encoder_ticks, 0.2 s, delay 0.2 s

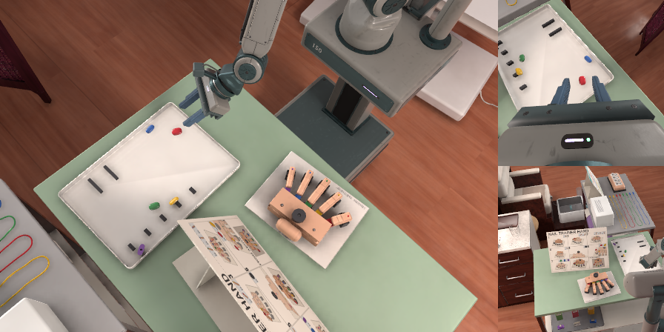R joints 25 35 20 124 49 -31 143, 600 -138 940, 60 -35 -72, -50 -87 0, 43. Torso joints 561. Base. Camera 929 330 1904, -33 -24 -91, -71 70 7
2332,2443,2271,3458,2606,1697,3676,43,561,0,0,2048

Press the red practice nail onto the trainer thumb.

2342,2468,2278,3455,2576,1677,3698,43,561,0,0,2048
